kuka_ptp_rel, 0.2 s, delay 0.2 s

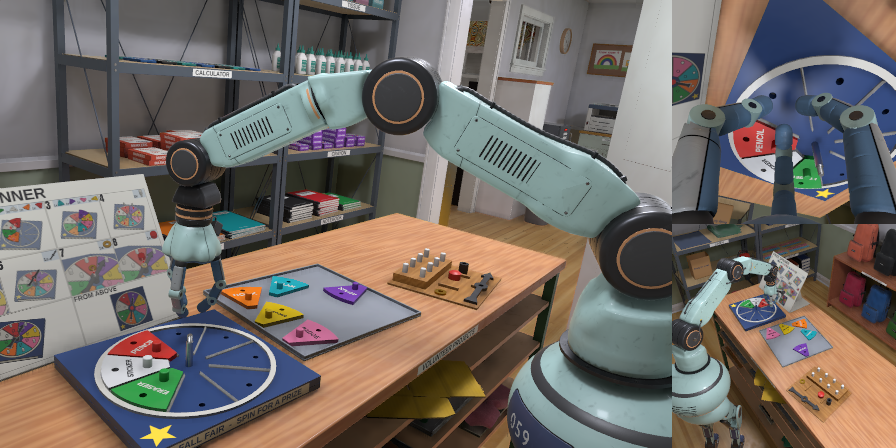R joints 30 55 61 4 59 -155, 566 -325 81, 2 0 -100, -55 83 -1, 25, tips 0 -21 146, 18 11 146, -18 10 146. Torso joints 306. Base. Camera 570 582 502, -26 -93 -27, -97 24 10

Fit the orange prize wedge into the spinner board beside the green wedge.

PTP_REL {A1 3.96, A2 0.79, A3 -0.88, A4 0.20, A5 0.69, A6 -2.36}
GRIP(25.5)
